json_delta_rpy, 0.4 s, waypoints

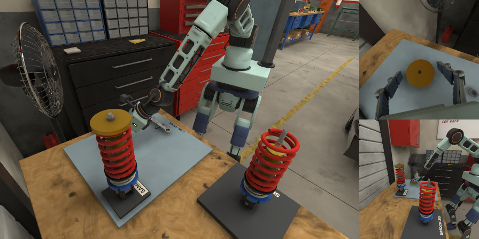R 614 -305 40, 30 -61 -73, -90 -44 0, 108. Base. Camera 993 166 552, -73 -35 -59, -47 88 5

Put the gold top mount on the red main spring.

{"arm": {"position": {"x": 1.0, "y": 0.7, "z": -8.4}, "rotation": {"roll": -0.1, "pitch": -0.5, "yaw": 0.5}}}
